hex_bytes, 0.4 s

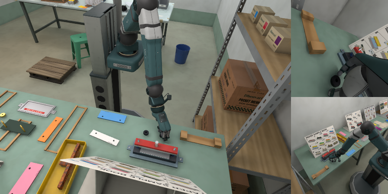R 133 724 499, -1 100 0, 37 0 -93, 25, tips 15 19 124, 15 74 125, 6 44 74. Base. Camera 740, 5 68 73, 100 -7 0

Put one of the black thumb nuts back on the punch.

800800800800800800DA08018597FD80378E802800800800800800800
